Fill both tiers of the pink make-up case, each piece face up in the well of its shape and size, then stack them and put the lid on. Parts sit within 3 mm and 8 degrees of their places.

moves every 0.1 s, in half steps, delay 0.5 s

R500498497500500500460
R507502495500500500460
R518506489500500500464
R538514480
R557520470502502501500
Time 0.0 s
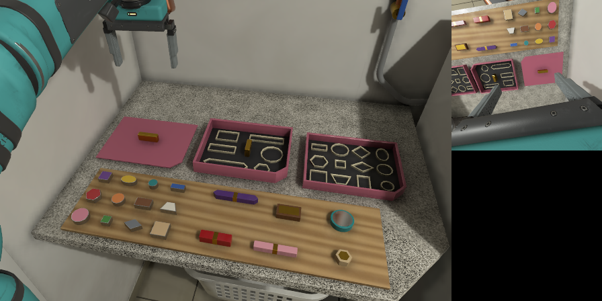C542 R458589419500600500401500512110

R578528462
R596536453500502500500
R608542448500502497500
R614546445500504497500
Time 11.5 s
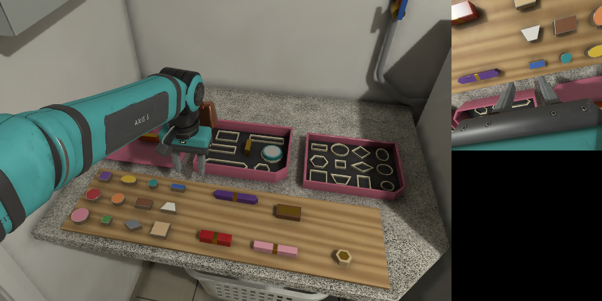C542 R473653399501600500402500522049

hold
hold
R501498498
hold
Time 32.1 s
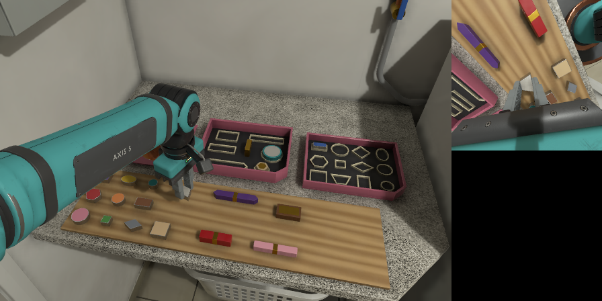C542 R479651384499600500435499424023

R596498517500576497500
R596498517500576497500
R596500517500576497500
R596500517500578497500
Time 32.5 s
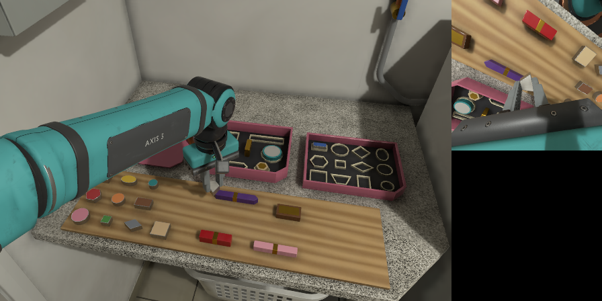C542 R495650387499600500408499461023

R596500517501578498500
R596498517501576498500
R596498517500576500500
R595498516498576499500
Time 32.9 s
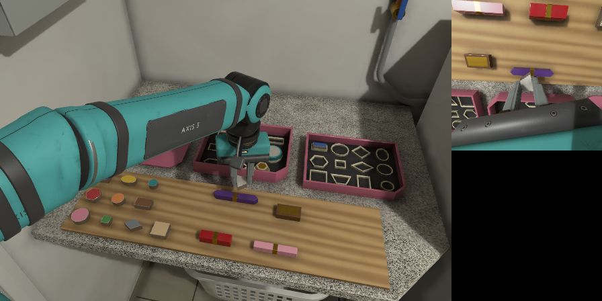C542 R512650390499600500400499505023

R595498516498576499500
R595498516500576497500
R595498516501576498500
R595498516501576498500
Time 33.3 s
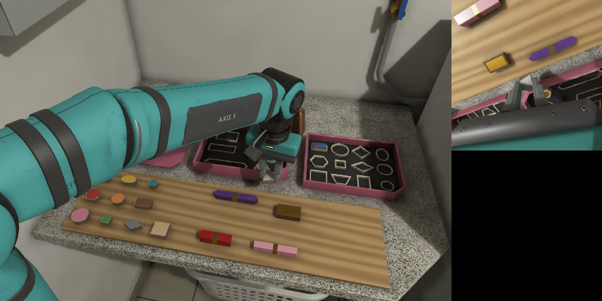C542 R529650393499600500413499549023

R595498516500576500500
R595500516498576499500
R592506516498576499500
R582512515498572499500
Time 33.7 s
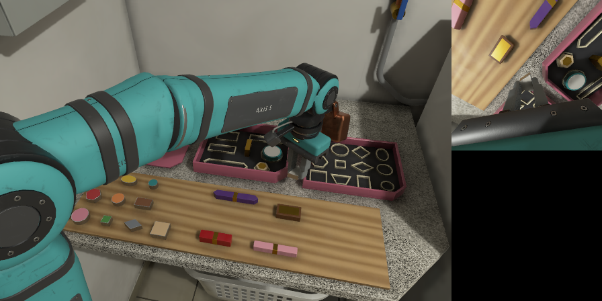C542 R543650396500600500439500579023

R566520512500564500500
R543522508501550498500
R524522502501534498500
R508514499501518498500
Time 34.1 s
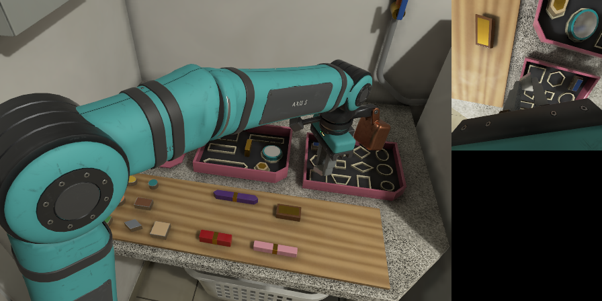C542 R562651399500600500486500599023

R501506498500508500500
hold
hold
hold
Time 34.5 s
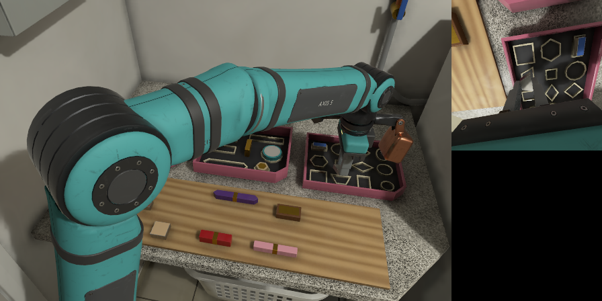C542 R571655401500600500519500598023

R498508499
R497520500
R497526500
R497522500
R498516499
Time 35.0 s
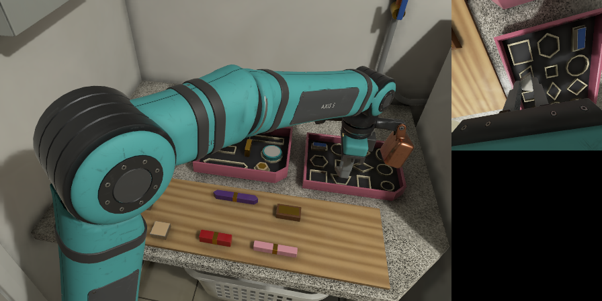C542 R572656401500600500522500597023

R498512499
R498510499
R498508499
hold
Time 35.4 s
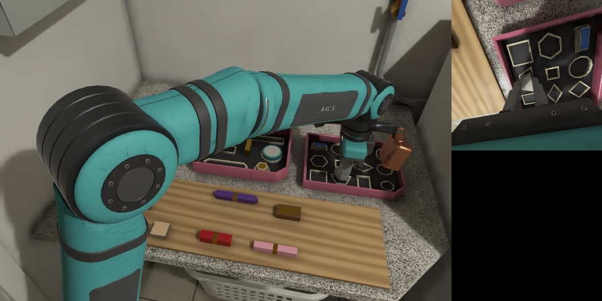C542 R572660401500600500522500598023

R498502499
hold
hold
R498500499500500500510
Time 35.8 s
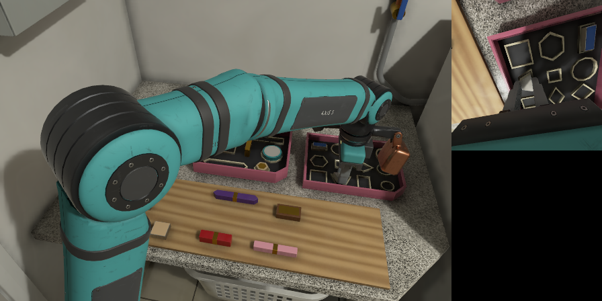C542 R572662401500600500522500598023

R498500499500500500507
hold
hold
R497486497
R498468499
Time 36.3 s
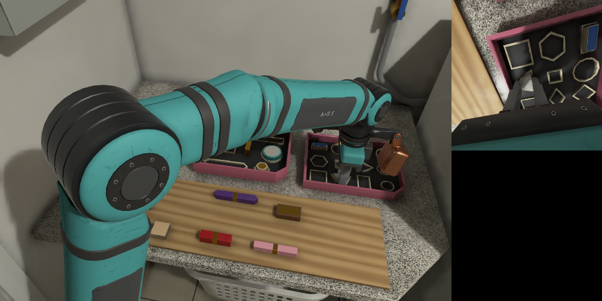C542 R572663401500600500522500598023

R489456491
R473456479
R448466463
R425478449
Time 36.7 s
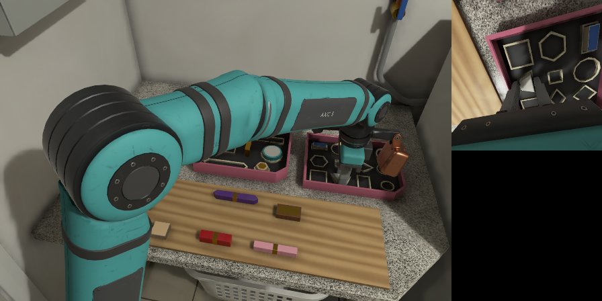C542 R572663401500600500522500598030

R412488437500500500514
R406494432
R404496430
R403496432
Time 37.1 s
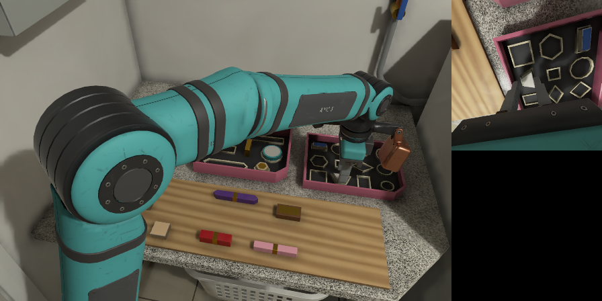C542 R569657399500600500522500598030

R409498437
R419498444
R434500454
R453500465
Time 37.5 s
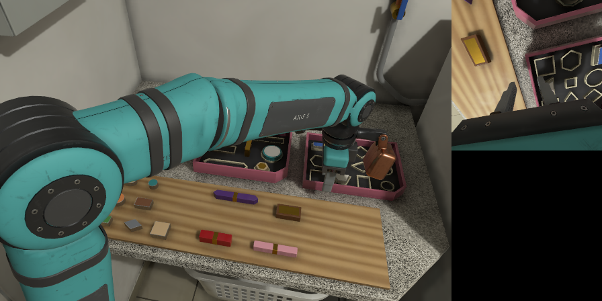C542 R555655389500600500522500598044

R470500477
hold
hold
hold
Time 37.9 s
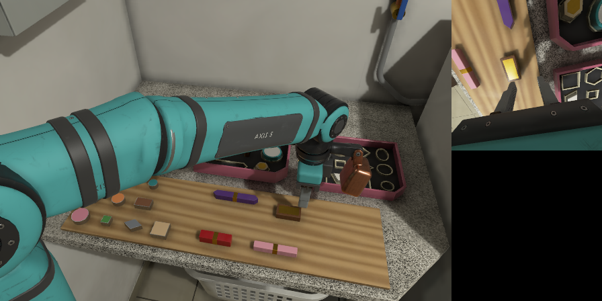C542 R540655379500600500522500598044

R497496500
hold
hold
R496512499
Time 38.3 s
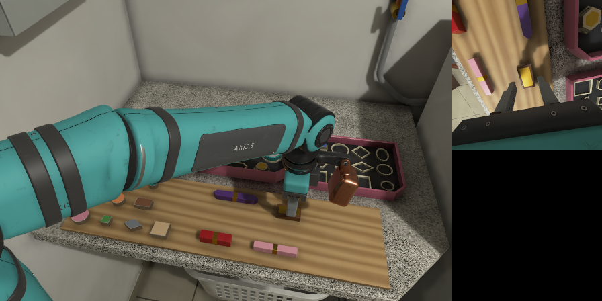C542 R535656375500600500522500598044

R494528500
R493536502
R496530502
R497520500
R498510499
